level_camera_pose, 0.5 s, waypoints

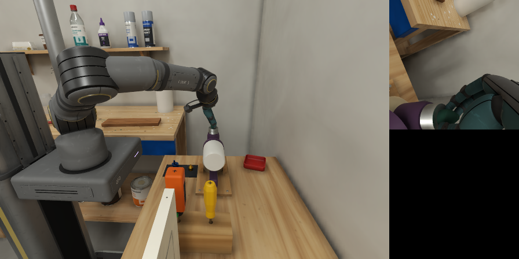R 66 266 690, 34 94 3, -10 0 99, 16, tips 13 26 104, 17 54 105, 3 54 104. Base. Camera 486, -1 38 92, 100 2 0
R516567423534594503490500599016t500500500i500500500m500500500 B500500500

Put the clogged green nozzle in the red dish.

R518560423534594503490500599001t501502500i500496499
